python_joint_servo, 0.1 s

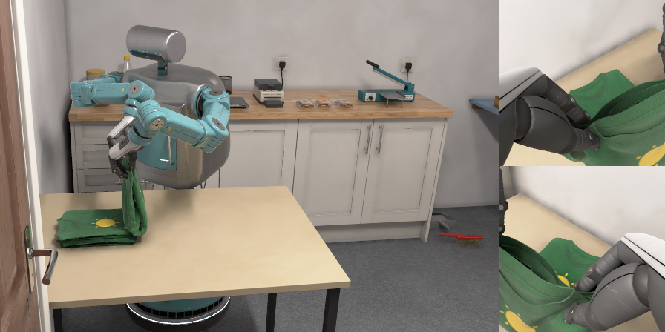R joints 107 -16 -80 76 58 -99 134, 498 183 220, 11 45 -89, 79 -58 -20, 3, tips 12 32 126, 20 49 125, 5 51 126. L joints 94 35 -46 52 90 -104 -22, 590 277 230, -38 -10 -92, -64 75 19, 1, tips 15 -38 126, 20 -54 126, 4 -54 126. Torso joints 229. Base. Camera 1765 1388 856, -81 -48 -35, -53 85 5
right.servo_j([1.866, -0.285, -1.389, 1.322, 1.018, -1.735, 2.340])
right.gripper.move(0.003)
right.move_thumb(0.012, 0.032, 0.126)
right.move_index(0.020, 0.049, 0.125)
right.move_middle(0.005, 0.051, 0.126)
left.servo_j([1.645, 0.605, -0.807, 0.912, 1.578, -1.811, -0.377])
left.gripper.move(0.001)
left.move_thumb(0.015, -0.038, 0.126)
left.move_index(0.020, -0.054, 0.126)
left.move_middle(0.004, -0.054, 0.126)
torso.move(0.229)
base.move(0.000, 0.000, 0.000)

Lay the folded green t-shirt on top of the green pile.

right.servo_j([1.874, -0.261, -1.430, 1.329, 1.041, -1.699, 2.353])
right.gripper.move(0.000)
right.move_thumb(0.017, 0.058, 0.117)
right.move_index(0.019, 0.036, 0.120)
right.move_middle(0.004, 0.044, 0.123)
left.servo_j([1.643, 0.576, -0.816, 0.875, 1.566, -1.789, -0.405])
left.gripper.move(0.000)
left.move_thumb(0.018, -0.064, 0.117)
left.move_index(0.019, -0.040, 0.120)
left.move_middle(0.005, -0.046, 0.123)
torso.move(0.230)
